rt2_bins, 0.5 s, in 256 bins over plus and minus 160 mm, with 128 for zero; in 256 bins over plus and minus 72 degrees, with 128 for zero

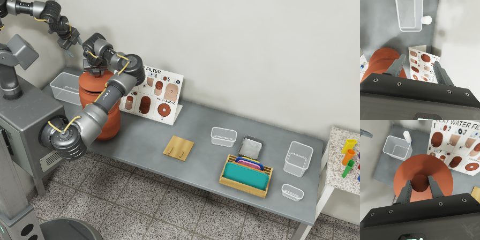R 548 131 410, 34 40 -85, 76 -65 0, 41. L 601 340 427, 41 6 -91, 91 9 42, 72. Base. Camera -433 -1054 1523, 60 41 -68, 61 -79 6

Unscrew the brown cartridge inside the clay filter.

0 134 57 143 128 129 113 182 111 59 130 131 147 108 88 128 128 128
